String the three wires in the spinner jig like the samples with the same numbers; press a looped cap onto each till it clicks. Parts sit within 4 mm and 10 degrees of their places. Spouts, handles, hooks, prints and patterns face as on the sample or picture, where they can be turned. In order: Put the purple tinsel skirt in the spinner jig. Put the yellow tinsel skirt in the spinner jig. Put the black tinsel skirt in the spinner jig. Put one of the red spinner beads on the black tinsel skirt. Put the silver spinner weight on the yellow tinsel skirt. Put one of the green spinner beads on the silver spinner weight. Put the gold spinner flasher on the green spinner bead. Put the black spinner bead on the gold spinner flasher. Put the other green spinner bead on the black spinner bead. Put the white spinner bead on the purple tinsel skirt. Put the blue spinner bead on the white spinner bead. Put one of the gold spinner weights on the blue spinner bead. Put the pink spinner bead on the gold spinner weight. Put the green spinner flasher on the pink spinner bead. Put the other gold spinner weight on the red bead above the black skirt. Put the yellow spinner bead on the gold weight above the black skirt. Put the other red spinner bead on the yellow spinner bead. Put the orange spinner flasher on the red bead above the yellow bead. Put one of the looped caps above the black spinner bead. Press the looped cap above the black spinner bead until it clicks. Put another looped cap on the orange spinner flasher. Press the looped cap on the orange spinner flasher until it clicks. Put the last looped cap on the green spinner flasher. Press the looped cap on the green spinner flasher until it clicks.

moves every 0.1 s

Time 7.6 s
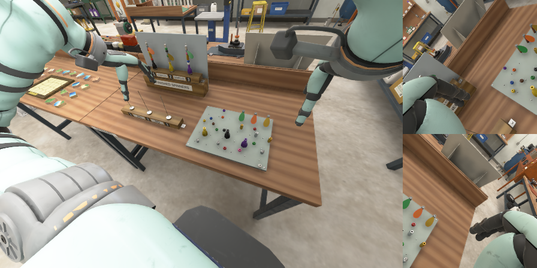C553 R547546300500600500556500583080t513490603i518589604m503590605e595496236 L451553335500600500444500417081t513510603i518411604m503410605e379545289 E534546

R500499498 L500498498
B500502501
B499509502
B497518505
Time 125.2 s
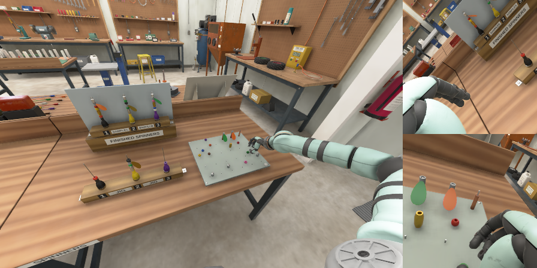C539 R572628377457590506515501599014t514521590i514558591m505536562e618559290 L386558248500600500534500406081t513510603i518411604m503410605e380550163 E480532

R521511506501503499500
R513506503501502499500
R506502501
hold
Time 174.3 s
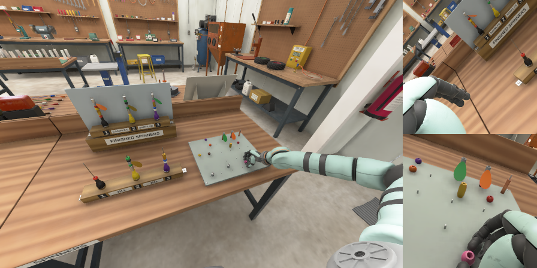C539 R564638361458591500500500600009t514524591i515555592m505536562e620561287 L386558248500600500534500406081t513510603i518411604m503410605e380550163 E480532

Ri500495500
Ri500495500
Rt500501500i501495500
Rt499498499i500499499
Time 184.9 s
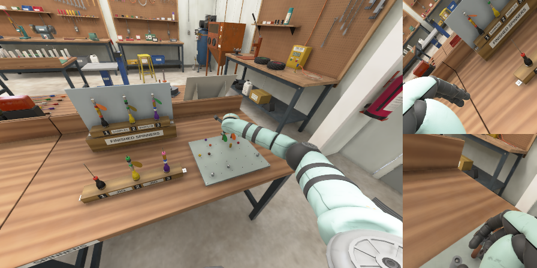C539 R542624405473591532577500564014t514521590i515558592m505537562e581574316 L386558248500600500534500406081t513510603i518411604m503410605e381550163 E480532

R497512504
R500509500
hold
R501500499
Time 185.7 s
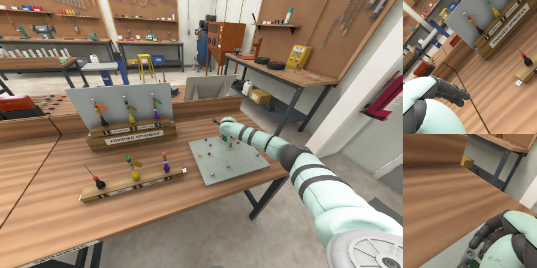C539 R541628406473591533577500564012t514522590i514557592m505537562e578577316 L386558248500600500534500406081t513510603i518411604m503410605e381550163 E480532

Ri500495500
Rt500503500i500495500
Ri501495500
Rt500501500i501495500
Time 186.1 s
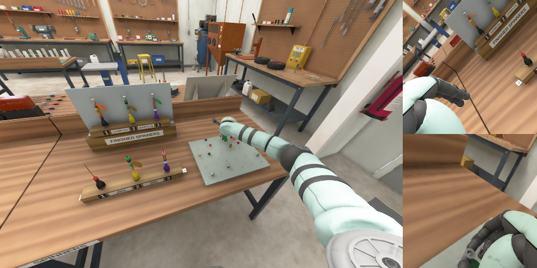C539 R541628406473590533577500564005t515526591i515550592m505537562e578577316 L386558248500600500534500406081t513510603i518411604m503410605e381550163 E480532

Rt500497500i501495500
Ri501495500
Ri500495500
Rt500501500i500499499
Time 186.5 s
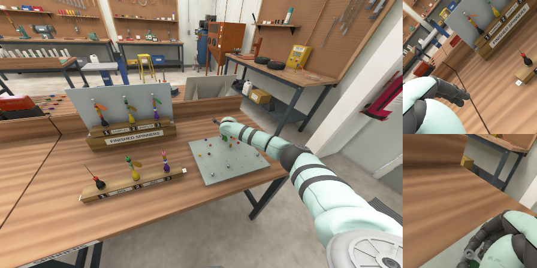C540 R541628406473591533577500564005t515523591i516546593m505537562e578577316 L386558248500600500534500406081t513510603i518411604m503410605e381550163 E480532

Rt500504499i500498498m500500498
Rt500505498i500497497m500500497
hold
Rt500504499i501496498m500500497
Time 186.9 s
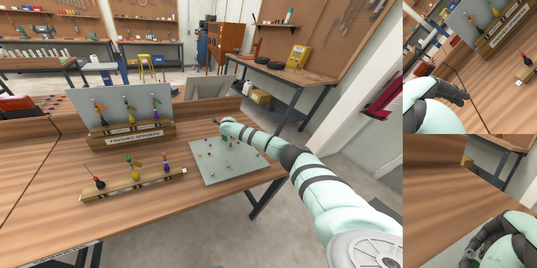C540 R541628406473591533577500564002t515526590i516546591m505537559e578577316 L386558248500600500534500406081t513510603i518411604m503410605e381550163 E480532

hold
Rm500500497
hold
R501497499
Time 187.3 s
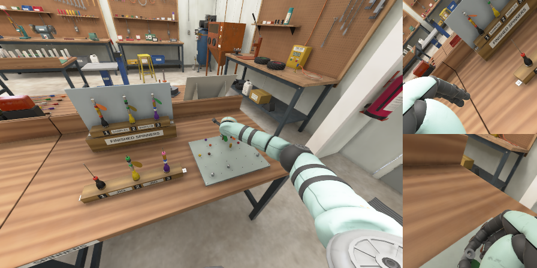C539 R541628406473591533577500564002t514526590i516546592m505537556e578577316 L386558248500600500534500406081t513510603i518411604m503410605e381550163 E480532

R500492499m500500498
R500484499
R500474498
R497467496500499500500e506484503
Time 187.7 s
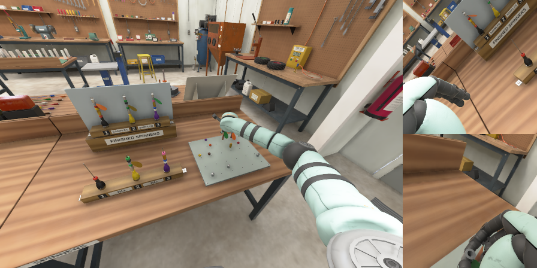C540 R540620406472590533576500564002t514526590i516546592m505537555e579574316 L386558248500600500534500406081t513510603i518411604m503410605e381550163 E480532

R489467488500493500500
R479470480500487500500
R473477475500484500500
R471483473500483500500
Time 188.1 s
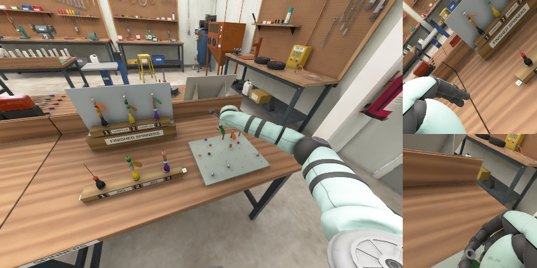C540 R530609397467590527563499578002t514526590i516546592m505537555e585568316 L386558248500600500534500406081t513510603i518411604m503410605e381550163 E480532

R470486472500482500500
R469486473500482500500
R469487473500482500500
R469487472501481500500
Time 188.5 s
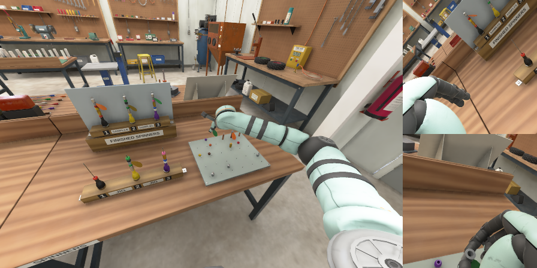C540 R516603385462591518539498592002t514526590i516546592m505537555e588567315 L386558248500600500534500406081t513510603i518411604m503410605e381550163 E480532

R470486473501482500500e501494501
R470486473500482500500
R470486473500482500500
R470486473500482501500
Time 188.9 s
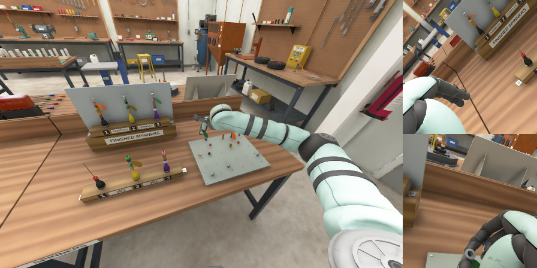C540 R503597372458591508513497599002t514526590i516546592m505537555e587565315 L386558248500600500534500406081t513510603i518411604m503410605e381550163 E480532

R470486473500482501500
R470486473500482500500
R470486473500482500500
R470486473500483500500
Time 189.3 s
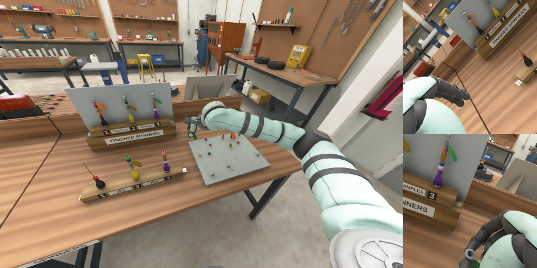C540 R489592360458591497486496599002t514526590i516546592m505537555e583564317 L386558248500600500534500406081t513510603i518411604m503410605e381550163 E480532

R469487473500483500500
R470488473501482500500
R470491473501482501500
R471495474500483501500
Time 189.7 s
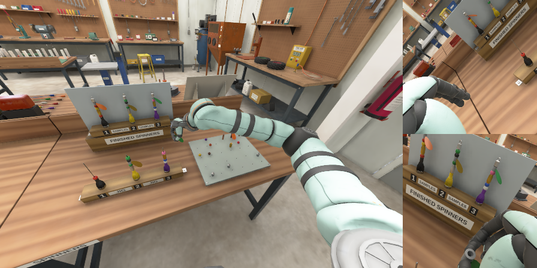C540 R475588348460591487460495591002t514526590i516546592m505537555e576563320 L386558248500600500534500406081t513510603i518411604m503410605e381550163 E480532

R476501478500486500500
R481505483500488500500
R488507488500491501500
R494506493500495500500
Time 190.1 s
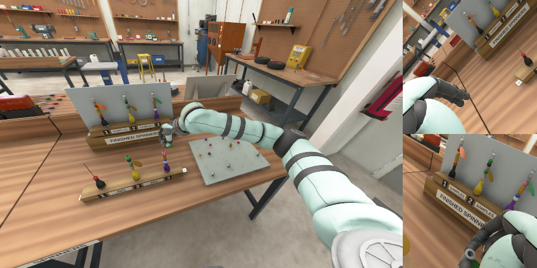C540 R467591341463591481445495584002t514526590i516546592m505537555e570566321 L386558248501600500534500406081t513510603i518411604m503410605e381550163 E480532

R499503497500498500500
hold
hold
R501498499
R501499499
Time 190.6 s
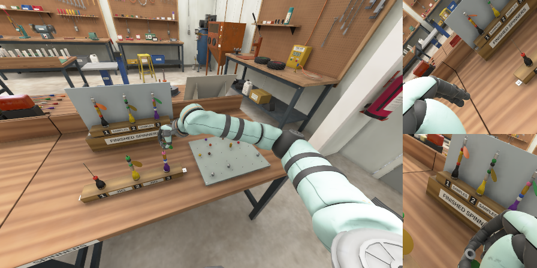C540 R467592341463591481445495583002t514526590i516546592m505537555e569567321 L386558248501600500534500406081t513510603i518411604m503410605e381550163 E480532

R501503500
R502507500t502503499
R502507500
R502506499
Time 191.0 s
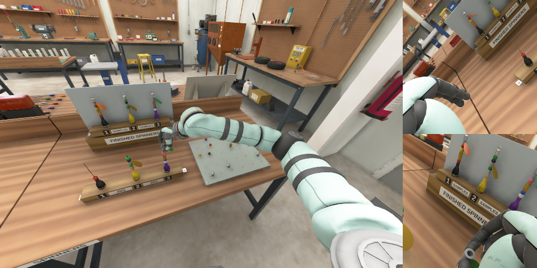C540 R467595341463591481445495583002t516526590i516546592m505537555e569568320 L386558248501600500534500406081t513510603i518411604m503410605e381550163 E480532

R501509499499499501500
R501512500498499502500
R501512501497499503500
R501510500497499503500
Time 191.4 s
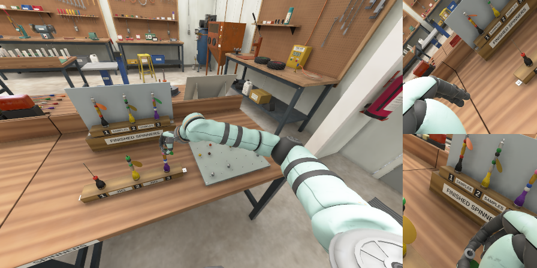C540 R467600341461589477443496582002t516526590i516546592m505537555e570572319 L386558248501600500534500406081t513510603i518411604m503410605e381550163 E480532

R501505500
hold
hold
R501499499
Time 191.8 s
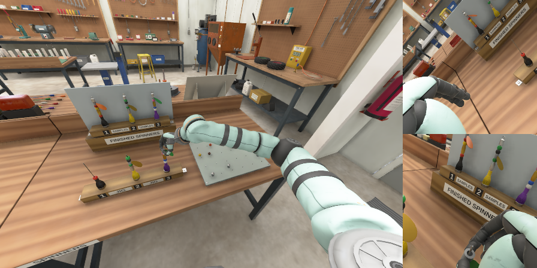C540 R467601341460589476443497582002t516526590i516546591m505537555e570573319 L386558248500600500534500406081t513510603i518411604m503410605e381550163 E480532

hold
R501498499500498501500
R501498499500496501500
R501499500500494501500
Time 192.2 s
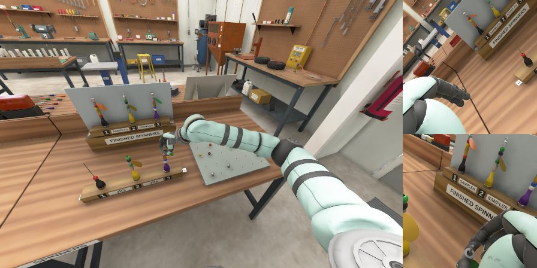C540 R467601341460588474440496580002t516526590i516546591m505537555e571574319 L386558248500600500534500406081t513510603i518411604m503410605e381550163 E480532

R501499500500493502500
R501499500500494502500
R501499499500496501500
hold
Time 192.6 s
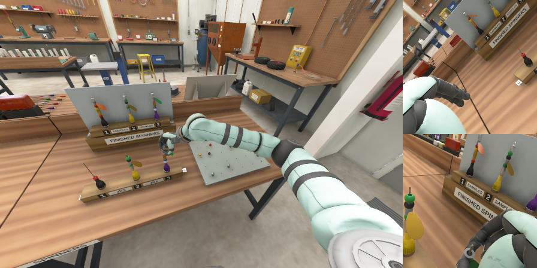C540 R467601341461587471434495575002t516526590i516546591m505537555e571574319 L386558248501600500534500406081t513510603i518411604m503410605e381550163 E480532

hold
Rt499504498
hold
R502498500
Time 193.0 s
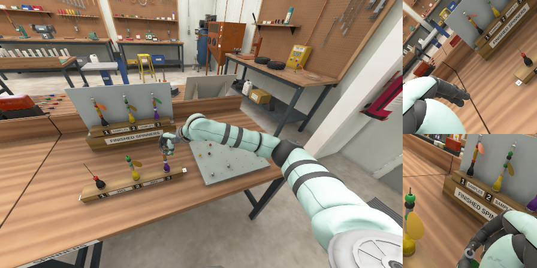C540 R467601341461587471434495575002t515526590i516546591m505537555e571574319 L386558248500600500534500406081t513510603i518411604m503410605e381550163 E480532

R502499500
R502499500
hold
Rt499502499
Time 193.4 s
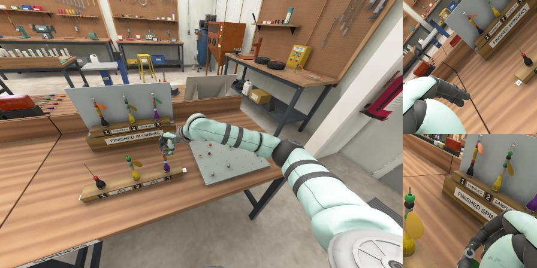C540 R467601341461587471434495575002t515526590i516546591m505537555e571574319 L386558248501600500534500406081t513510603i518411604m503410605e381550163 E480532

Ri500497499
Rm500500501
Rt500503499i501496498
Rm500501500
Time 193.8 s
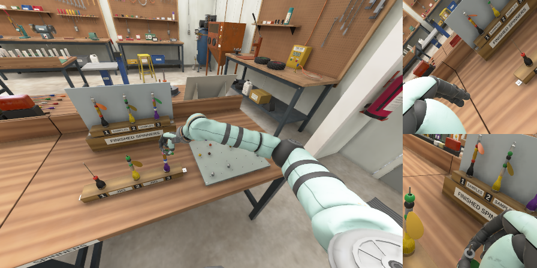C540 R467601342461587471434495575002t515526590i516546592m505537555e571574319 L386558248501600500534500406081t513510603i518411604m503410605e381550163 E480532

Rt500502499i501497498m500500499
Rt500501500i500499500
Rt500499500i500501500m500499500
Rt500498500i500502500
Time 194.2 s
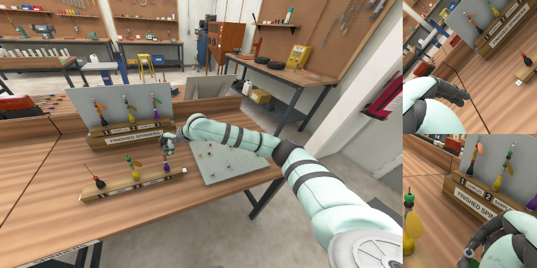C540 R467601342461587471434495575004t516525590i516547592m505537555e571574319 L386558248501600500534500406081t513510603i518411604m503410605e381550163 E480532

Ri499502500
Rt499497500i499503500
Rt499494501i498508500m500500502
Rt499494500i499510499m500500504
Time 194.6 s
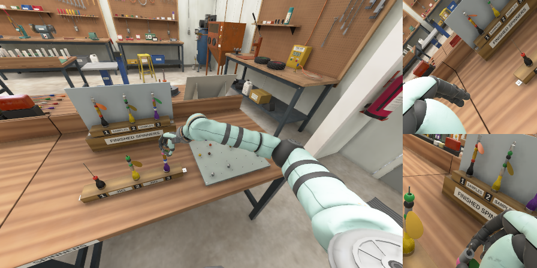C540 R467601341461587471434495575011t515520591i515553592m505536556e571574319 L386558248501600500534500406081t513510603i518411604m503410605e381550163 E480532

Rt499498500m500500505
Rt500501500m500500505
Rt500502500i500501500
hold
Rm500500501
hold
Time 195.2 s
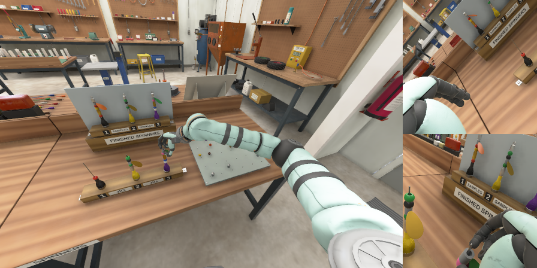C540 R467601341461587471434495575014t514520591i514558591m505536562e571574319 L386558248501600500534500406081t513510603i518411604m503410605e381550163 E480532

hold
R501498499501501500500t500503500i500497500
R501498499502503499500t500505500i500495500
R502498498503505498500
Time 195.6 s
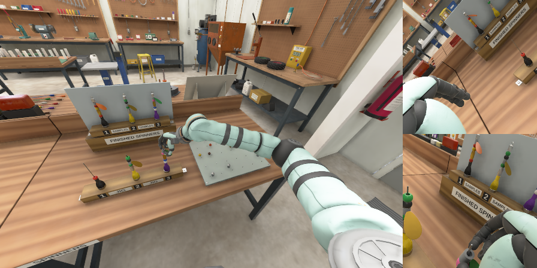C540 R467601341461588474436494577009t514524591i515555591m505536562e571574319 L386558248500600500534500406081t513510603i518411604m503410605e381550163 E480532

R502498498503507498500i500495500
R501498498504508498500t500502500i500495500
R501497498504507498500
R501497499503505499500t500502500i500495500
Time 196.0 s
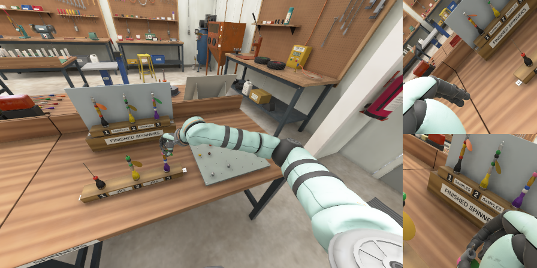C540 R467601341461591483445492583004t514526591i515550591m505536562e571573319 L386558248501600500534500406081t513510603i518411604m503410605e381550163 E480532

R501498499502504500500t500503500i500495500
R501498499t500499500i501495500
Rt500499499i500499499
Rt501502498i501498498m500500498
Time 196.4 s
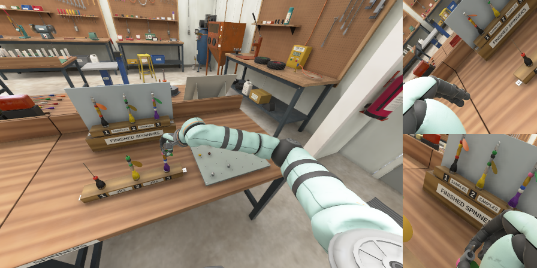C540 R467601341461591485447491584003t514525591i516547592m505536562e570574319 L386558248501600500534500406081t513510603i518411604m503410605e381550163 E480532

Rt501504498m500500497
Rt501505498i501497498
Ri500497499m500500497
Rt500504499
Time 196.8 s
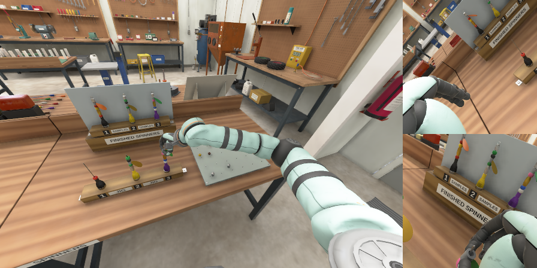C540 R467601341461591485447491584002t515527590i516547591m505536558e570574319 L386558248500600500534500406081t513510603i518411604m503410605e381550163 E480532

R501498499501500498500m500500497e498494502
R501498499501501496500i501496498
R501498499501501496500m500500498
R501498499502501496500
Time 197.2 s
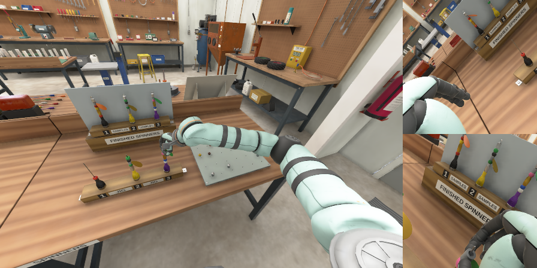C540 R467601341465593487447492585002t515527590i516547592m505536556e569571320 L386558248501600500534500406081t513510603i518411604m503410605e381550163 E480532

R501499499501501496500
R502500498501500497500m500501499
hold
hold
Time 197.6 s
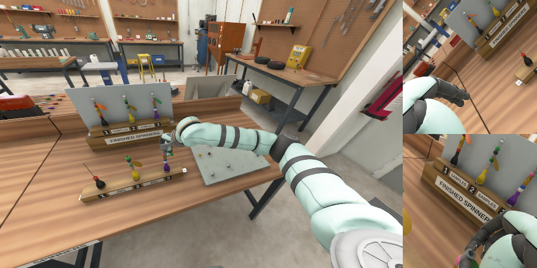C540 R467601341469594489447493585002t515527590i516547592m505537554e568570320 L386558248501600500534500406081t513510603i518411604m503410605e381550163 E480532

Rt500503499i500497498
Rt500501500i500499500
Rt500499500i500501500
Rt500498500i500501500
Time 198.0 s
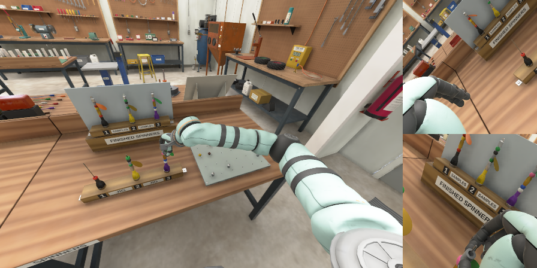C540 R467601341469594489447493585003t514527590i516548592m505537554e568570320 L386558248501600500534500406081t513510603i518411604m503410605e381550163 E480532

Rt500498500i500502500
Rt500497500i500502500
Rt500495500i500507500m500499501
Rt500494501i499508500m500499504
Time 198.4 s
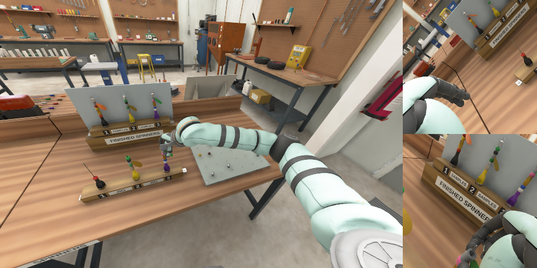C540 R467601341469594489447493585010t514522590i516553592m505537555e568570320 L386558248501600500534500406081t513510603i518411604m503410605e381550163 E480532

Rt500497500m500500505
Rm500500505
Rm500500504
hold
hold
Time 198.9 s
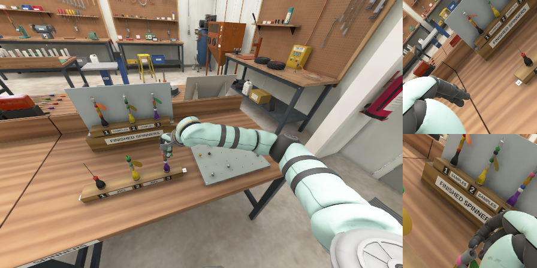C540 R467601341469594489447493585014t514520590i515557592m505536561e568570320 L386558248501600500534500406081t513510603i518411604m503410605e381550163 E480532

R501498500499502501500t500505500i500495500m500500501
R501498500499503503500
R501499500499504504500i500495500
R502499500499505505500t500502500i500494500
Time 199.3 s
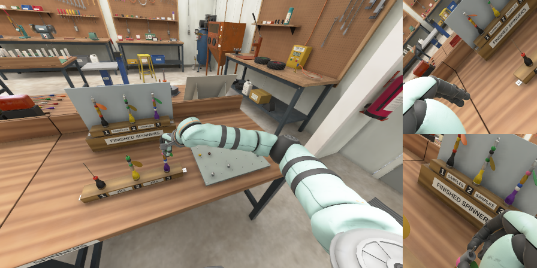C540 R467601341465593489451492587007t514525590i515553592m505536562e568571320 L386558248501600500534500406081t513510603i518411604m503410605e381550163 E480532

R501499500499504505500t501502500i501494500
R501498500499503503500t500502500i501494500
Rt500503500i501494499
Rt500499500i500499499
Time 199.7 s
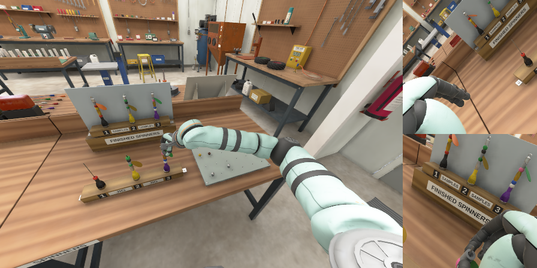C540 R467601342460591489456491589002t515526591i516547593m505536562e569573319 L386558248501600500534500406081t513510603i518411604m503410605e381550163 E480532

Rt500501499i500497498m500500499
Rt501503498m500500497
Rt501505498i501496498
Ri501496498m500500497
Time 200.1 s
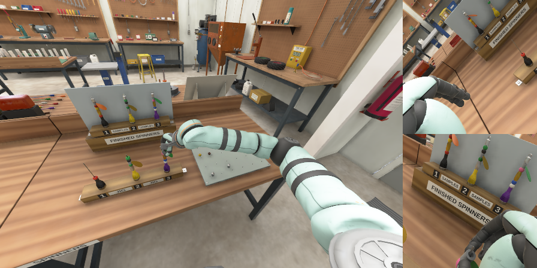C540 R467601342460591489456491589002t515526590i516546592m506536560e569573319 L386558248501600500534500406081t513510603i518411604m503410605e381550163 E480532

Rm500500497
hold
Rm500500497
R501499499501498500500
